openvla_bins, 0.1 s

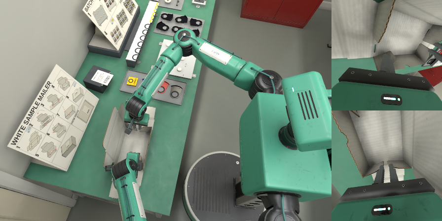R -144 81 1169, -9 47 88, -98 -19 0, 16. L -130 247 1105, 17 7 98, 11 -99 5, 0. Base. Camera 1143, 2 -47 -88

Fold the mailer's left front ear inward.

128 128 128 128 128 128 48 124 139 122 128 125 130 1 128 128 128
